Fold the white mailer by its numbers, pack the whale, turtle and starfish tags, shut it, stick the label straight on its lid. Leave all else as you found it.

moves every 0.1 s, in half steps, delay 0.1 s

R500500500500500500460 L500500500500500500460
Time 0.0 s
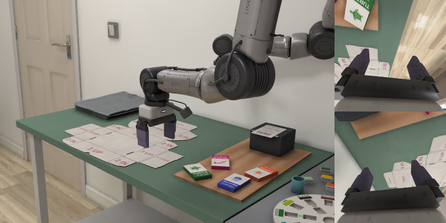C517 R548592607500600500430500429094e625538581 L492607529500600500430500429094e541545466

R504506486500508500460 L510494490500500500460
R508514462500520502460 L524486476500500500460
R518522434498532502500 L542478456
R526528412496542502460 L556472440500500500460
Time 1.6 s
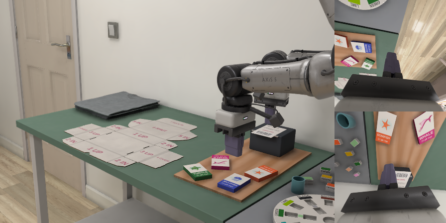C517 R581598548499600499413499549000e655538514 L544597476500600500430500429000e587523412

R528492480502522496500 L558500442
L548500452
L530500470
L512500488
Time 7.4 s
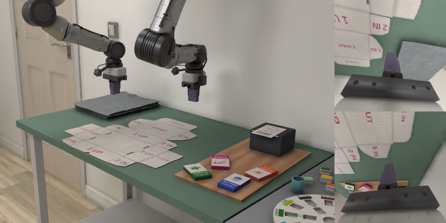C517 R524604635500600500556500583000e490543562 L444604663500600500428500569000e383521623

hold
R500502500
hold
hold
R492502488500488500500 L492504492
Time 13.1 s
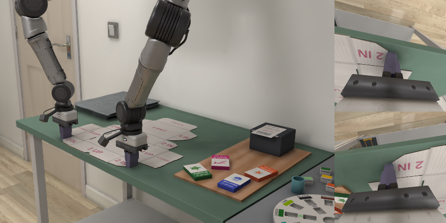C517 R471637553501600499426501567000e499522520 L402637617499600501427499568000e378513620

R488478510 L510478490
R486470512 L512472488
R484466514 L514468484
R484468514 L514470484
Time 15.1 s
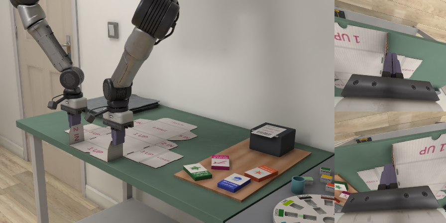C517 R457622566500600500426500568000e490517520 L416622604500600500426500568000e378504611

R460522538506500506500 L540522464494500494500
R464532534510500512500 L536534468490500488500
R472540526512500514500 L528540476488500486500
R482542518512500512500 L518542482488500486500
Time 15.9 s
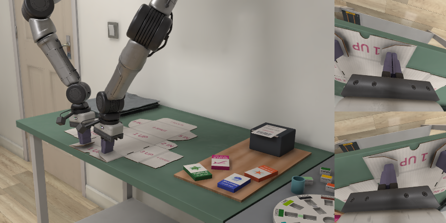C517 R448635575490599510427486567000e487526531 L425635595510599491427514567000e386516614

R500508500 L500508502
hold
hold
R510480492 L492482508
R518452484498500498500 L484452518502500502500
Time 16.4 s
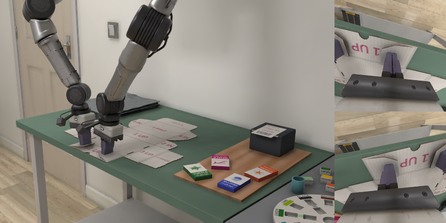C517 R449633574490599510427486567000e487525530 L425633596510599491427514567000e385515614

R526424476496500496500e526456440 L476422524502500504500
R538410476496500496500 L474410536504500504500
R564424492 L486424562
R586448508498500496500 L502448586504500502500e450482556
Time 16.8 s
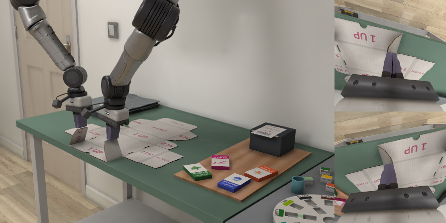C517 R457617570492599507427489567000e495516517 L420616604507599492427511567000e372503618

R604476526498500496500 L518476604504500504500
R606494534498500496500 L526496608
R606504538496500496500 L530504608504500502500
R606506540e566530510 L528506608504500504500
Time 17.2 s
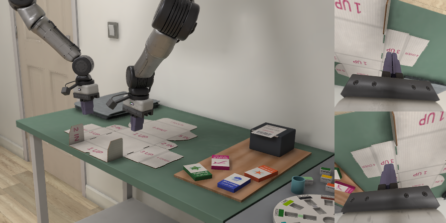C517 R479614577494600505427493567000e507518515 L425614627505600495426507567000e367508632

R606510540498500496500e570532514 L528510606
R602518538498500496500 L532516604502500502500
R588540538496500496500 L530538592504500502500
R570562534 L528564574504500504500
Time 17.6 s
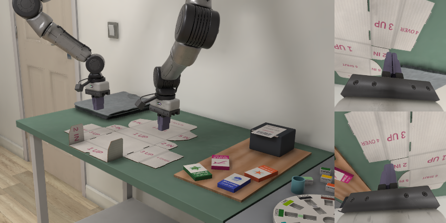C517 R501618585497600503426496568000e520525519 L431618649503600497426504567000e369518645

R546572524498500498500 L522574548504500504500
R526570516498500496500 L516570526
R510556508496500496500 L508554510502500502500
R504540508 L504538506502500504500
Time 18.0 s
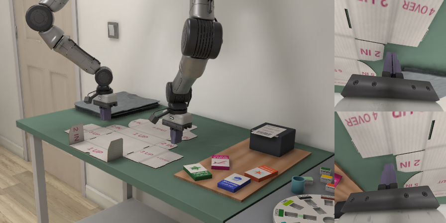C517 R507633589499600501426499568000e521533528 L435633656501600499426501567000e378528649

R504526506 L504526502
R498516502 L504518498
R492508504 L506510492
R486504512 L512502488
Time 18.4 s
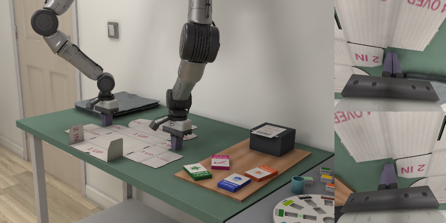C517 R507637590499600500426499568000e520536531 L436637656500600500426500567000e381531648

R488502512500500498500 L514500488
R490498510 L510500490
R490494510 L510494490500500498500
R490488508 L510488490
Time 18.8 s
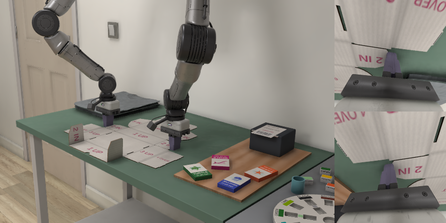C517 R506637592501600499426501568000e519536532 L437637655499600501426499568000e382531646

R488478508 L510478490
R486470510502500504500 L512472488e488490500
R484466514e504494490 L514468486
R484468514e502494492 L516470486
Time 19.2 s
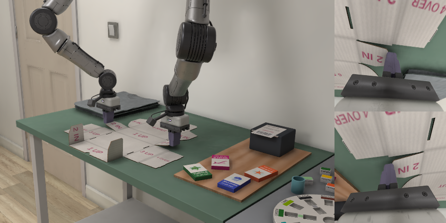C517 R506631592501600499426501567000e519534530 L437631654498600501426498568000e379529646

R492492506e502498498 L506494494
R504520496e506504506 L496520504
R508536492e508510510 L492536508
R506536494e506510514 L494536506
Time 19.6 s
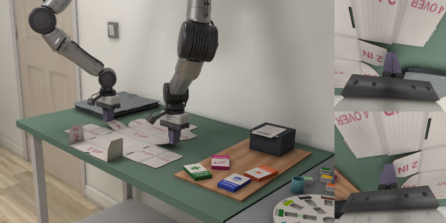C517 R506634592500600500426500568000e520535530 L437634655499600500426499568000e380530647

R498522500 L502522498
R490504508 L508504492
R488482510 L510482490
R484464512 L514464488
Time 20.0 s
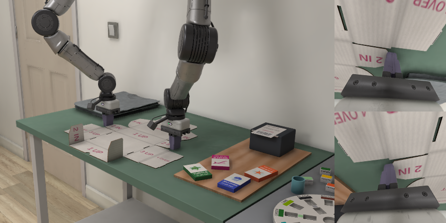C517 R506635592501600499426501568000e520536531 L437635655499600501426499568000e381530647

R478454518 L520454482
R472454524 L528454474
R464458532 L536458466
R458464538 L544464458
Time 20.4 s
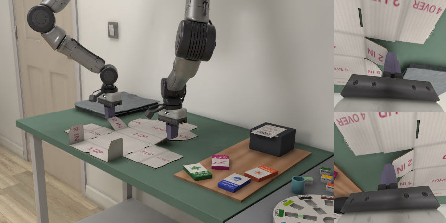C517 R502625595501600499426501568000e517534529 L441625652499600501426498568000e379527643

R452476544 L550478452
R452488542 L546486458
R454496542 L544496460
R456508538e474518536 L544508462
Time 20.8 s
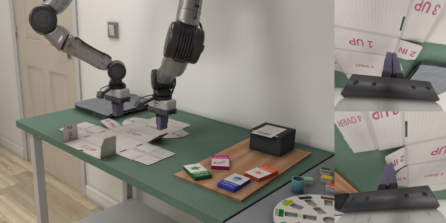C517 R492622605500600500426500568000e508536535 L451622642500600500426500567000e385529635

R462522536506500506500e486518534 L540522464494500494500
R466534534510500510500 L536534468490500490500
R472540526512500514500 L526540476488500486500
R482540516512500514500 L518540482488500486500
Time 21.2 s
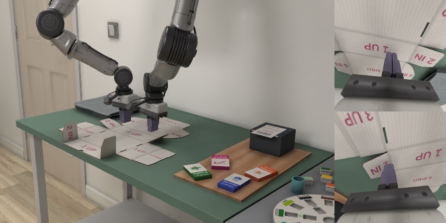C517 R484629612493600506426491567000e506540542 L459628635506600494426509567000e391533634

R492534508508500508500 L508534492492500492500
R496526504 L504526496
R498520502 L500520498
R500514500 L500514500
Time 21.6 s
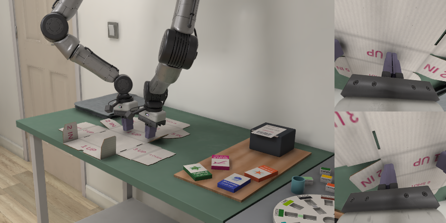C517 R483635613490599509427486567000e507542545 L460635634510599491427514567000e394535636

R502508498 L500508502
hold
L500500500
hold
R500496500 L500496500
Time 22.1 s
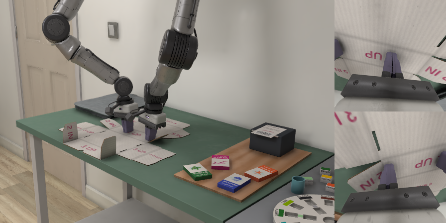C517 R483636613490599509427486567000e507542545 L460636634510599491427514567000e394536636

R500478500 L500476500e486492500
R500456498498500498500 L498452500502500502500e476484494
R502434496496500496500 L492428504504500504500e466472488
R508422492496500496500 L486416512504500504500e458466490
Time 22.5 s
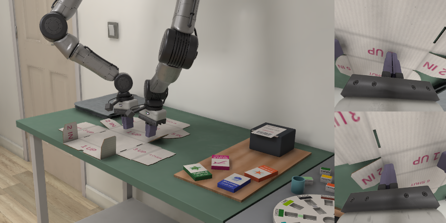C517 R483629612491599508427488567000e506540541 L460628634509599492427512567000e389532635

R528430474496500496500 L462432534504500504500e446464512
R552450454496500496500 L438458558504500504500
R566476440496500496500 L424480572
R570500438496500496500e558476454 L420494574502500504500
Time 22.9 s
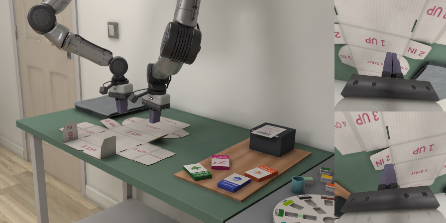C517 R491616606494600506426491567000e512534530 L450616643506600494426508567000e377525641

R558534448496500494500e548490478 L416500574504500504500
R542562464 L420506572504500504500
R518574484496500496500 L428530564504500504500
R504570498496498496500 L446558550504500504500
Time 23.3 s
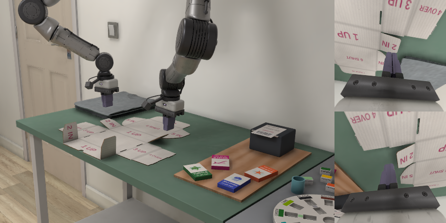C517 R502625596497600503426496567000e519534529 L432616658503600497426505567000e368519653

R498554502496498496500 L474572526
R498538502496500496500 L496572506502498504500
R500524500 L504558494504498504500
R500518500 L504542496504500504500
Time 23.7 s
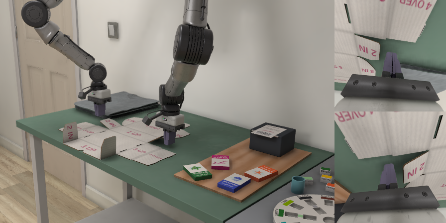C517 R501635596500600500426500567000e516538535 L428631663501600499426502567000e374525653

L502528498
R496502502 L502518498
R492500506 L506510492
R486500512 L512502486
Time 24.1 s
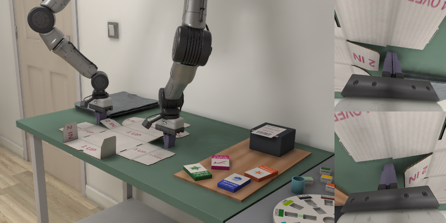C517 R501637596500600500426500567000e515538536 L428637662500600500426500567000e377528652

R488500512 L514500486
R492500508 L512500492
R494494504 L508494494
R494488504 L506488496
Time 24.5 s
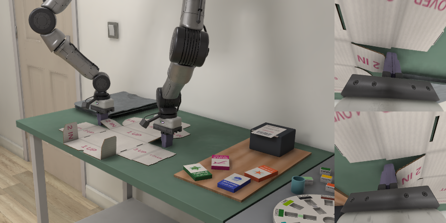C517 R499637598500600500426500567000e514539537 L430637660499600500426499567000e378529651

R496480504 L506480496
R496474504 L504474496
R494468504 L506468494
R492472506 L506470494
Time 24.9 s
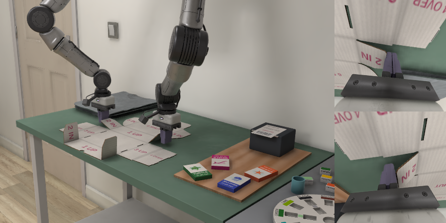C517 R498632599500600500426500567000e513537535 L431632659500600500426500567000e376526649

R502496498 L498494502
R512520490 L488522512
R518534486 L486536514
R512536490 L490536510
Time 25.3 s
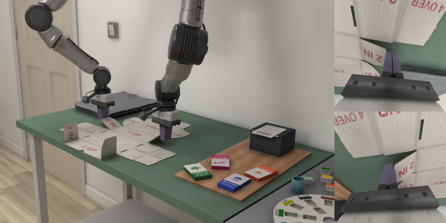C517 R499633598500600500426500567000e514537535 L430633660500600500426500567000e376527651

R500522500 L500522500
R490504508e500504510 L508502492
R488482510 L508480490
R488466510 L510466488e486486498
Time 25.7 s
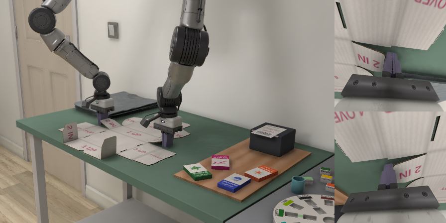C517 R499636598500600500426500567000e514538536 L430636660500600500426500567000e377527650

R482456514 L514458484
R478454518 L520454482
R472458526 L528458474
R466464532 L534464470
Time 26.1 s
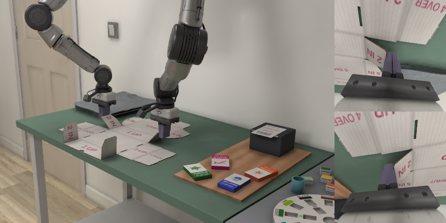C517 R495627601500600500426500567000e511537534 L434626657500600500426500567000e375525647

R460472538 L540472464
R456482540 L544484460
R454496542 L548498458
R456510542 L546510460
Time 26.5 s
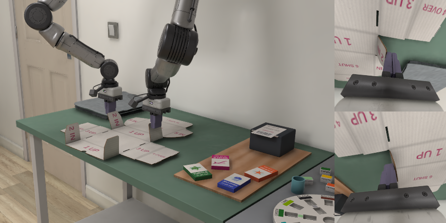C517 R486622609500600500426500567000e503538540 L443622649500600500426500567000e380526640

R460524538506500506500e486516536 L540524464496500494500
R464534532510500512500 L536534466490500488500
R474540524512500514500 L528540476486500486500
R480540518512500514500 L518542484488500486500
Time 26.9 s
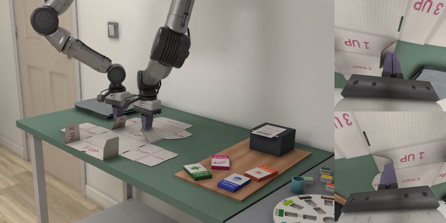C517 R478627617494600505426493567000e501542547 L451627641505600495426507567000e386531638

R490534508508500508500 L508536492494500492500
R496526502 L504526496
R500520500 L502518498498500500500
R500514500 L498514502
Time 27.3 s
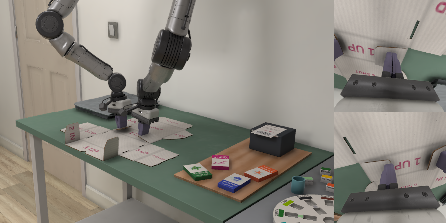C517 R476634619490599509426486566000e502543550 L453634639510599491426513566000e389534640

R502512500 L498510502
L498504502
hold
hold
R512488490498500498500 L496476504502500502500
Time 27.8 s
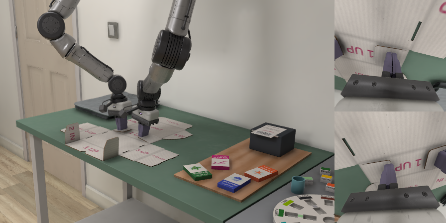C517 R476634619489599509426486566000e502543550 L453635639510599490426514566000e389534640

R526462478 L490446506504500504500
R534430464496500496500 L482420508
R538416454496500496500e526468430 L472410512502500502500e442454504
R536422440498500496500e534460424 L444424522504500504500e434446516
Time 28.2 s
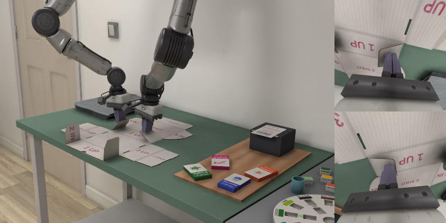C517 R482624613491599507426489566000e506538539 L451623641509599492426512566000e380526639

R538440424498500496500 L420450528504500504500
R540466408496500496500 L404476528504500504500
R542488400496500496500 L398494530504500504500
R542502396496500496500 L398504530
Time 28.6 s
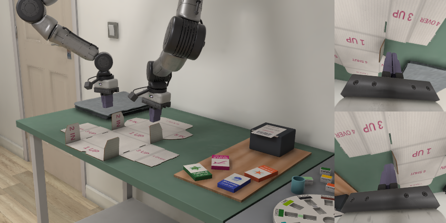C517 R490613596494600505426492567000e514528523 L433613647506600495426507567000e366514645

R540506396496500496500 L396506528502500504500
R538508398e548450452 L396510526504500504500
R536516400498500496500e544454460 L402516524504500504500
R528534414496500496500 L418536516504500504500
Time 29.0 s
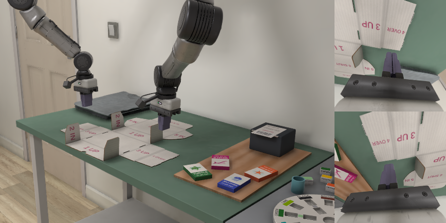C517 R499615574496600503426495567000e524517512 L411615653503600497426504567000e358504652

R516552436496500496500 L436552510
R506556460496500496500 L462554502504500504500
R498546480 L480544496
R498526492498500498500 L494526496
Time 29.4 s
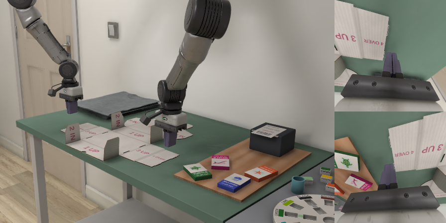C517 R501625562499600501426499567000e523518513 L399625654501600500426501567000e360508651

R500510498 L498510500
hold
hold
R498518498 L502516498
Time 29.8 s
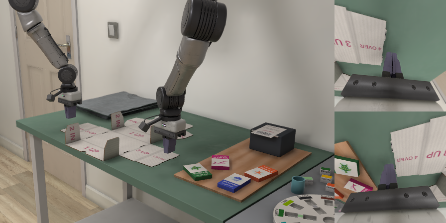C517 R501628561500600500426500567000e522518513 L398628654500600500426500567000e361509651

R498534496 L502534496
R498536498 L502538496
R500528498 L500530496
R498522500 L500522498
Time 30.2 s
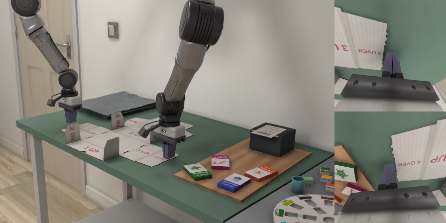C517 R501634560500600500426500567000e520522516 L399634653500600500426500567000e365514650

R498518500 L502516498
R496510504 L506510496
R492504508 L508504492
R490500508 L510500490
